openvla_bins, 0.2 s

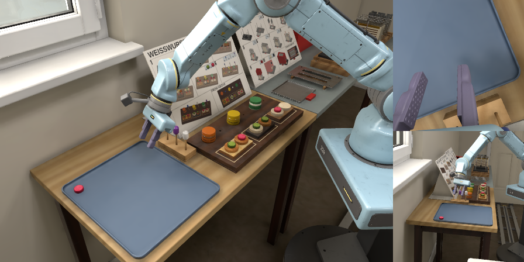R -148 13 923, -45 85 26, -56 -50 66, 39. Camera 647, 0 -82 -57

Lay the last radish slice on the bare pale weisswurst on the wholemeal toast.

97 144 116 125 133 136 138
